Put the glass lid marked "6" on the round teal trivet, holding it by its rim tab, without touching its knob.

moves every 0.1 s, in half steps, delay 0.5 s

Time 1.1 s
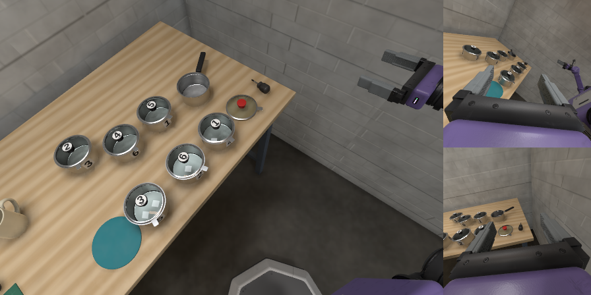C562 R581612359432516571572497570094e651644254 L394611221530510595590464475094e441649135

hold
R484504496499498498500
R461510491495496495500
R428520483492494490500
R401528475489490485500
R383534467488488483500
R378536461486488482497
R376538459486488482500
R377538455486488482490
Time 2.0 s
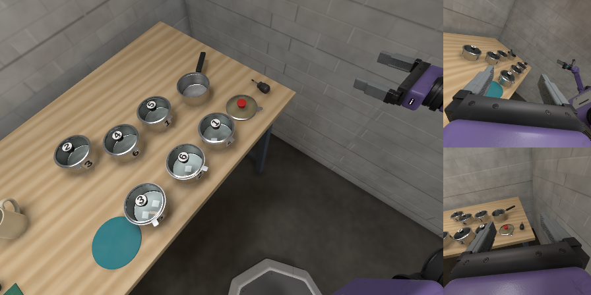C562 R577613358431519570571497571094e652643255 L394611221530510595590464475094e441649135

R377538453486488482500
R378538449488488483488
R380540450488488483500
R381542448488488483488
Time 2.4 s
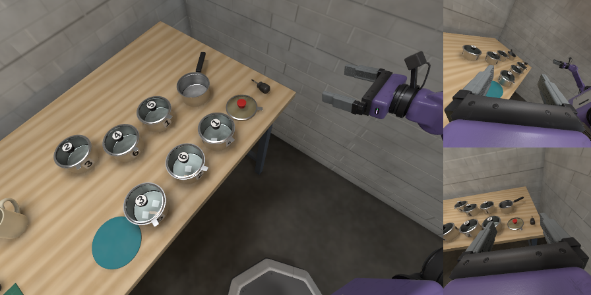C562 R558618352429531563566495575091e653635263 L394611221530510595590464475094e441649135

R381544446488488483500
R382544444487488485489
R384546444487488485500
R386546445487488485492
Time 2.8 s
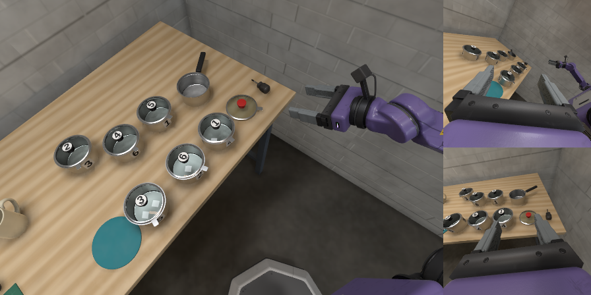C562 R536625344429543555560495580070e651621277 L394611221530510595590464475094e441649135

R386550445487488485500
R387554445487488485500e368454558
R389560448487488487500
R392566452489490487500
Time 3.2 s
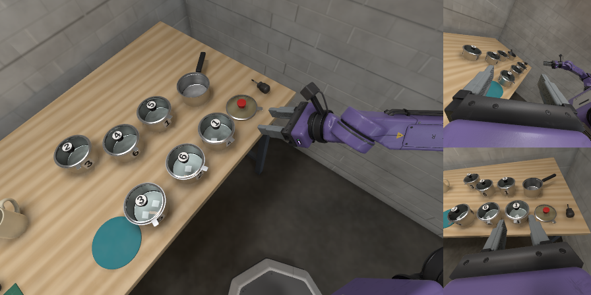C562 R516633335430554547554496584047e639600293 L394611221530510595590464475094e441649135

R404566461490490489500
R422564474492492490497
R446552485
R466540494497498497500
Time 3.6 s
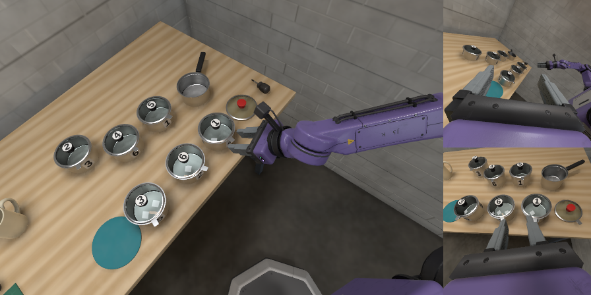C562 R499641327433563539548497588039e617586305 L394611221530510595590464475094e441649135

R484524500498498500500
R493512503
hold
R500500500
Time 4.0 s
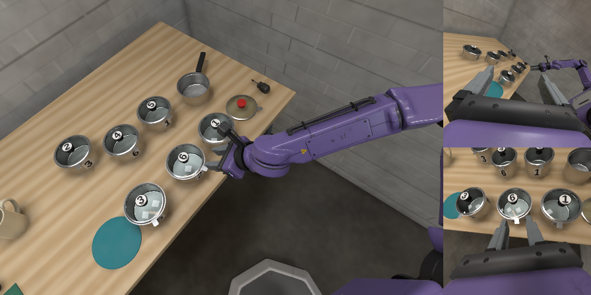C562 R480654320436571530542499591036e596585311 L393611221530510595590464475094e441649135

hold
hold
hold
R492520506
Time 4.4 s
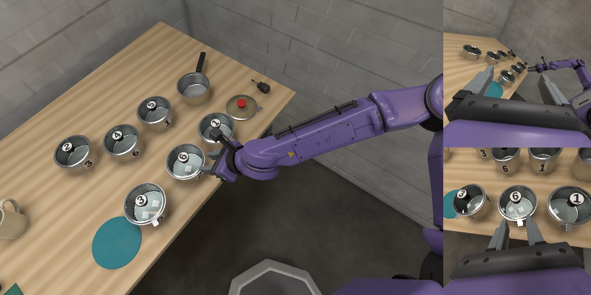C562 R477658319437572529542500591036e590588313 L394611221530510595590464475094e441649135

R485542511
R478560515
R478562513
R481552510
R488536507500500500500
R493520504
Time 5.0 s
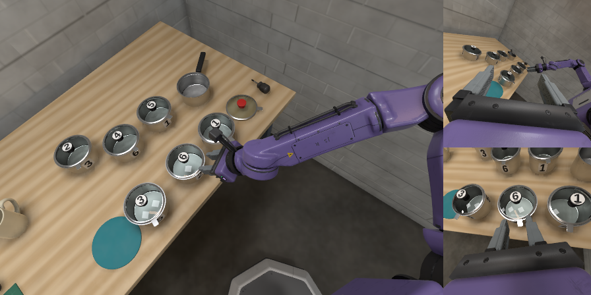C562 R477660320437572529541500591036e589588313 L394611221530510595590464475094e441649135

R497510503
hold
R500502500
hold
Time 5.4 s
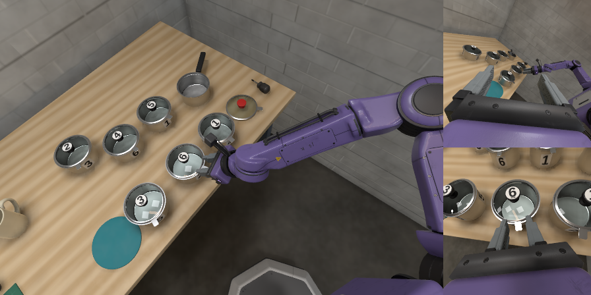C562 R473670322437572529541500591036e584594315 L393611221530510595590464475094e441649135

R500500498500500500463
hold
R500500500
hold
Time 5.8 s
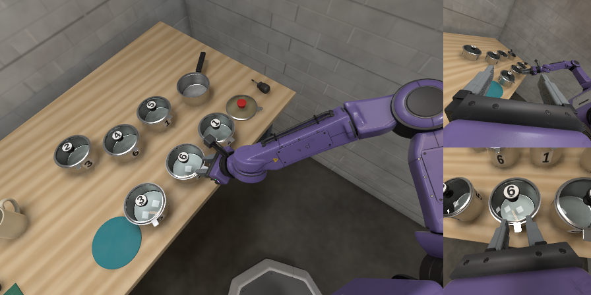C562 R472672323437572529542500591036e583596315 L394611221530510595590464475094e441649135

hold
hold
Re505514503
Re514544509
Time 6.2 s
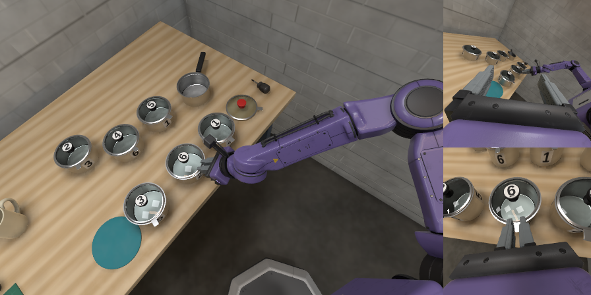C562 R472672322437572529542500591014e583596315 L394611221530510595590464475094e441649135

R500500500e526566512
Re530580511
Re527588508
Re526592502
Re521592497
Re514586493
R501498502e513582489
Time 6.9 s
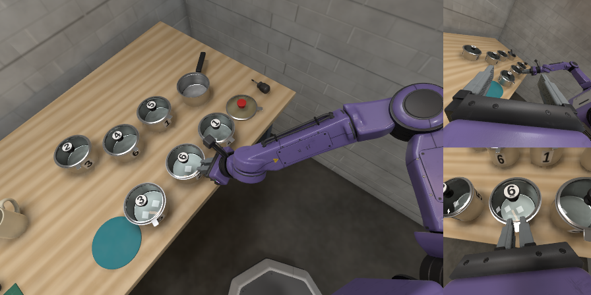C562 R472672322437572529542500591014e585602316 L393611221530510595590464475094e441649135

R501488502e508552492
R500474500
R498452500
R495432495
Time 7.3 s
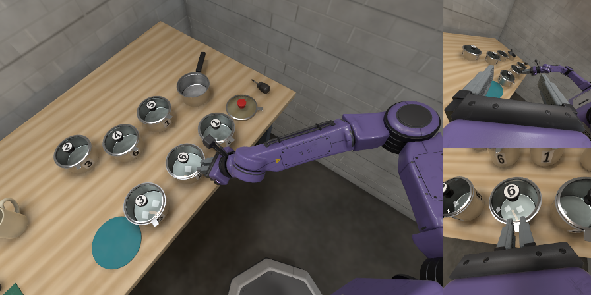C562 R472672322437572529541500591014e589617317 L394611221530510595590464475094e441649135

R486412482
R471404465
R451412444
R435432427
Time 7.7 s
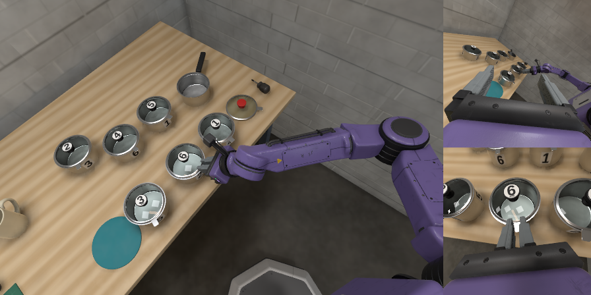C562 R472671323437572529541500591014e591627316 L394611221530510595590464475094e441649135

R423456414e405474492
R420470410e397482484 Le500500500
R419482407e396486478
R417486407e396484470
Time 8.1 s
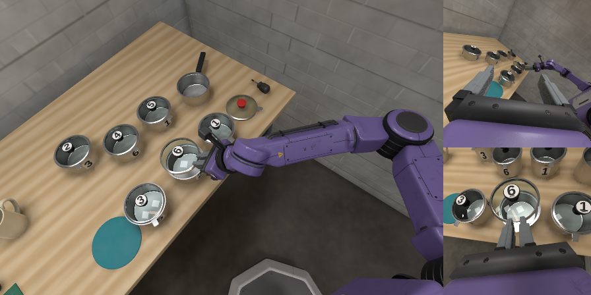C562 R470657320437572529542500591014e588620317 L394611221530510595590464475094e441649135

R419498405e396492463
R417500405
R417508405
R417514405
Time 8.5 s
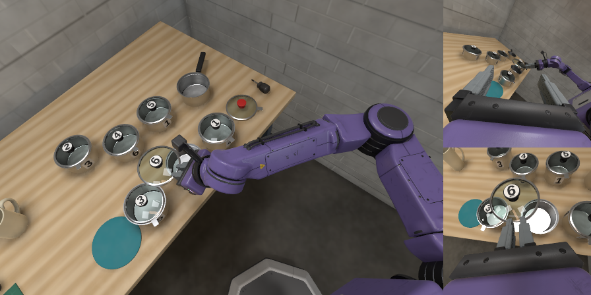C562 R458648307437572529542500591014e573615316 L393611221530510595590464475094e440650136

R421524408
R422534410
R431554418
R439574428
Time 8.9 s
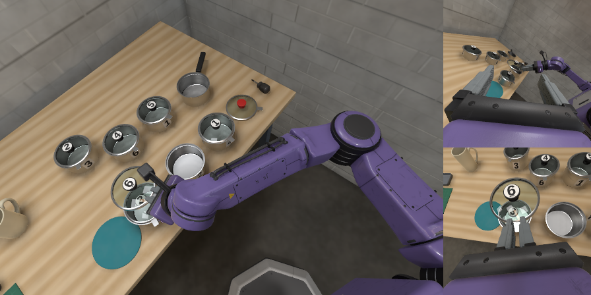C562 R444647291437572529542500591014e554612310 L394611221530510595590464475094e441649135

R456594449
R471608467
R485606484
R496594493
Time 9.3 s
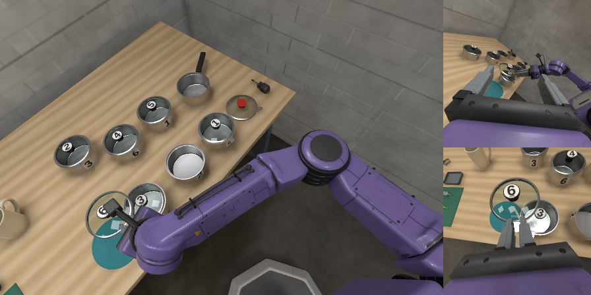C562 R429650275437572529542500591014e538613298 L393611221530510595590464475094e441649135

R500572498
R502552500
R502530500
hold
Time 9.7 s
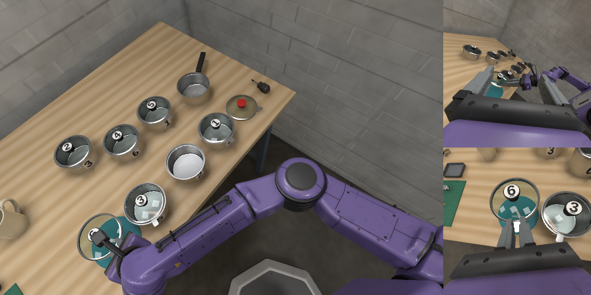C562 R420665264437572529542500591014e529620288 L393611221530510595590464475094e441649135

hold
hold
R507508504
R511518505
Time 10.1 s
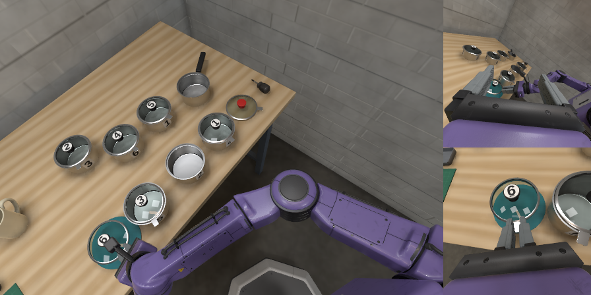C562 R420679263437572529542500591014e528627285 L393611221530510595590464475094e441649135

R511524505
R508522502
R504516501
R502512500
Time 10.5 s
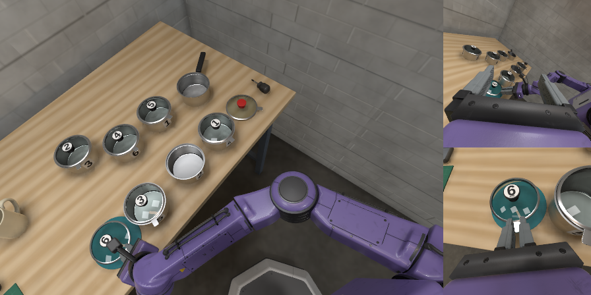C562 R420681263437572529541500591014e529628285 L393611221530510595590464475094e441649135

hold
hold
hold
R502502500500500500523
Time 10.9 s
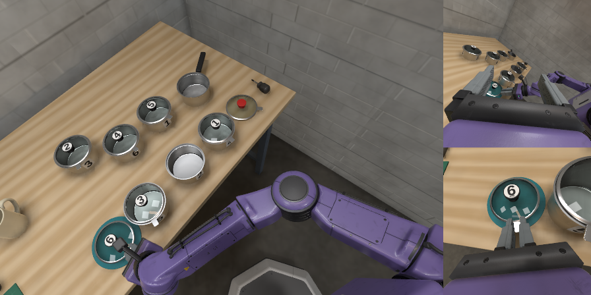C562 R421684264437572529541500591014e530630286 L393611221530510595590464475094e441649135

hold
hold
hold
R504492499
R511480496
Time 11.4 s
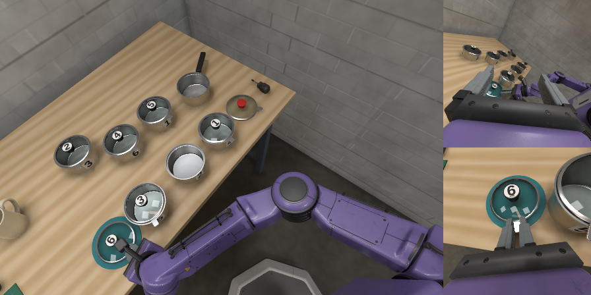C562 R421685264437572529541500591014e530631286 L394611221530510595590464475094e441649135

R523460491500500500522
R535442483
R544428477500500500540
R553424475500500498533
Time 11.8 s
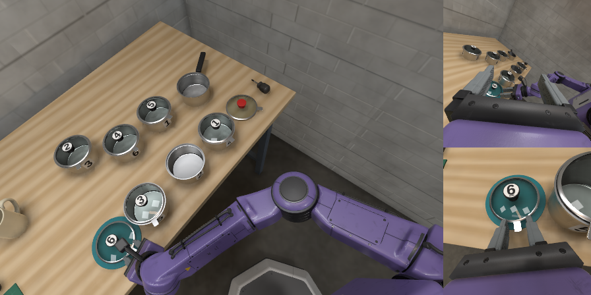C562 R422686264437572529541500591037e530631286 L394611221530510595590464475094e441649135

R551430477500500498506
R541442481
R530462486
R516480493
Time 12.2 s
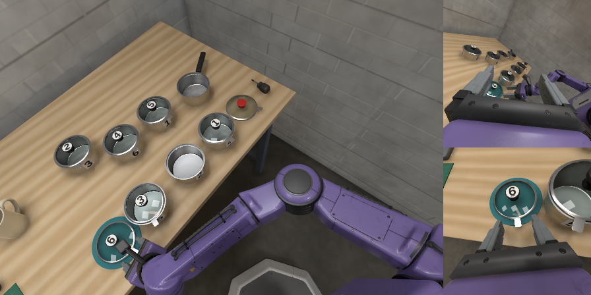C562 R426679262436572529541500591073e531627289 L393611221530510595590464475094e441649135

hold
hold
hold
hold
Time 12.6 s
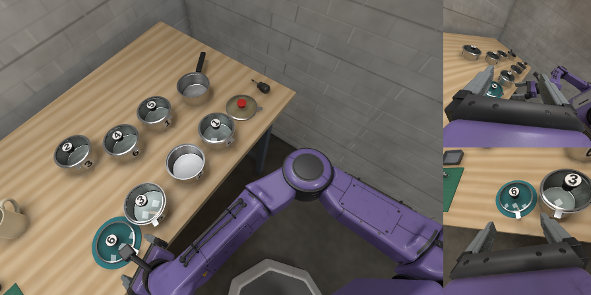C562 R434667258437572529541500591094e534620294 L394611221530510595590464475094e441649135

hold
hold
hold
hold
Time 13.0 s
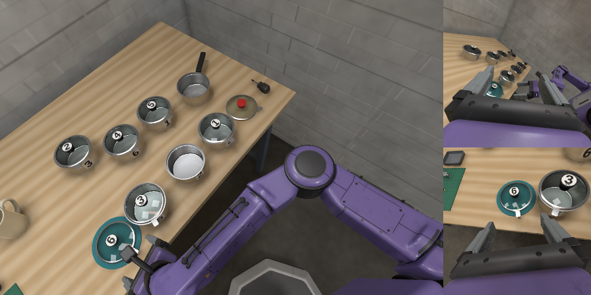C562 R435666258437572529541500591094e535618295 L393611221530510595590464475094e441649135

hold
hold
hold
hold
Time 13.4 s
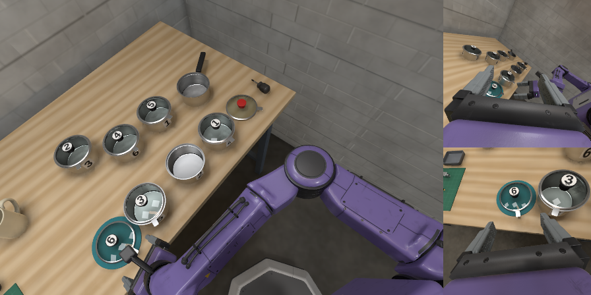C562 R435666258437572529541500591094e535618295 L394611221530510595590464475094e441649135

hold
hold
hold
hold
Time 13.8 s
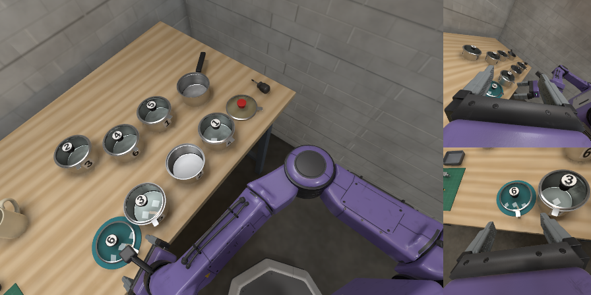C562 R435666258437572529541500591094e535618295 L393611221530510595590464475094e441649135

done
